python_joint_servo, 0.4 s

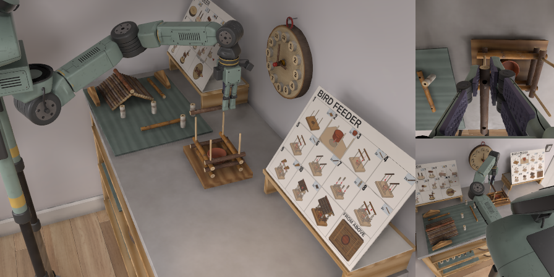R joints -22 110 88 68 72 100 -46, 816 -143 193, 0 1 -100, -3 -100 -1, 14. Torso joints 603. Base. Camera 233 -1357 982, 32 76 -57, 92 -38 1
arm.servo_j([-0.383, 1.923, 1.530, 1.181, 1.264, 1.742, -0.799])
arm.gripper.move(0.014)
torso.move(0.603)
base.move(0.000, 0.000, 0.000)

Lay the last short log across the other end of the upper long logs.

arm.servo_j([-0.398, 1.896, 1.540, 1.211, 1.274, 1.711, -0.809])
arm.gripper.move(0.009)
